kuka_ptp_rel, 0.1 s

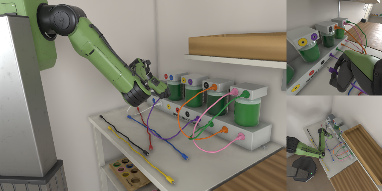R joints 1 38 108 -103 134, 440 -460 170, 51 -12 -85, -50 -85 -18, 2, tips 18 35 106, 18 57 108, 6 46 62, -10 43 55. Torso joints 879. Base. Camera -668 -520 508, 95 14 -28, 13 -99 -6

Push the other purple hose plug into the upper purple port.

PTP_REL {A1 3.09, A2 0.99, A3 -3.29, A4 -2.06, A5 1.33}
GRIP(0.0)
SET_thumb({thumb_x -1.0, thumb_y -4.1, thumb_z 3.0})
SET_index({index_x -1.1, index_y 3.0, index_z 3.0})
